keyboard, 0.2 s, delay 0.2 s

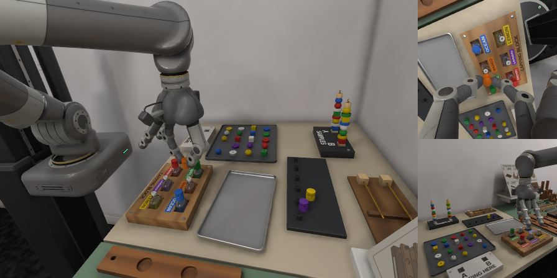R -89 270 478, -5 100 4, -78 -7 62, 13, tips 0 -20 175, 30 125 157, 0 17 178, -30 126 156. Base. Camera 391, -5 43 90, 99 11 0

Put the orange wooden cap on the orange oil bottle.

> f15 q5 x13
